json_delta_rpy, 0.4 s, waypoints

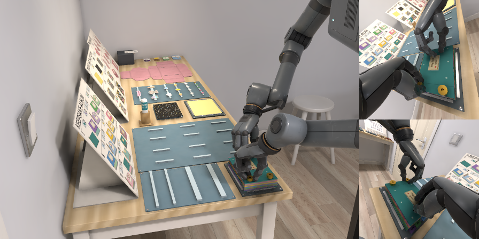R 370 18 52, -8 33 -94, 67 72 19, 10, tips 17 34 123, 25 60 124, 6 60 125, -13 40 67. L 379 133 48, -1 0 -100, -81 58 1, 9, tips 19 -32 123, 24 -56 124, 6 -59 124, -13 -40 59. Base. Camera 515 1028 649, 7 -90 -42, -100 -6 -3

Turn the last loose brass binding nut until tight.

{"right": {"position": {"x": 0.1, "y": -0.1, "z": -2.0}, "rotation": {"roll": 0.0, "pitch": 0.1, "yaw": 0.0}, "grip": 0.14, "thumb": {"thumb_x": -0.3, "thumb_y": -3.7, "thumb_z": 0.9}, "index": {"index_x": -0.1, "index_y": 0.2, "index_z": 0.1}, "ring": {"ring_x": -0.2, "ring_y": -0.2, "ring_z": -0.8}}, "left": {"position": {"x": 1.4, "y": 3.2, "z": -0.3}, "rotation": {"roll": -0.7, "pitch": -0.1, "yaw": -35.1}, "grip": 0.00, "thumb": {"thumb_x": -1.2, "thumb_y": -23.5, "thumb_z": -9.2}, "index": {"index_x": -1.1, "index_y": 8.4, "index_z": -3.5}, "middle": {"middle_x": 0.0, "middle_y": 12.1, "middle_z": -5.4}, "ring": {"ring_x": 0.1, "ring_y": -0.7, "ring_z": -1.2}}, "base": {"forward": 0.2, "left": 0.0, "turn_left": 0.0}}
